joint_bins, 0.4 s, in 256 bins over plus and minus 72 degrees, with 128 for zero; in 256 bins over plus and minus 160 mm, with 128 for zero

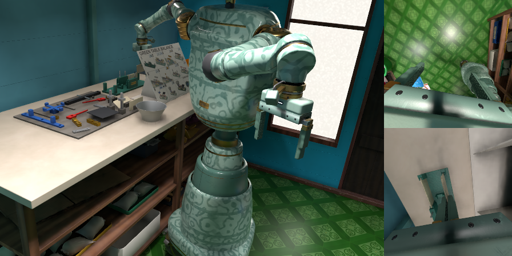R joints 71 121 -115 62 -72 70 -115, -26 -774 135, -2 0 -100, -39 92 1, 3. L joints 88 2 71 88 47 139 39, 410 554 270, 0 0 -100, 0 -100 0, 110. Torso joints 350. Base. Camera 1045 972 603, -60 -70 -39, -77 63 7

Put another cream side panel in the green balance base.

132 126 123 126 129 126 128 0 128 128 128 128 128 128 128 255 128 128 128 128
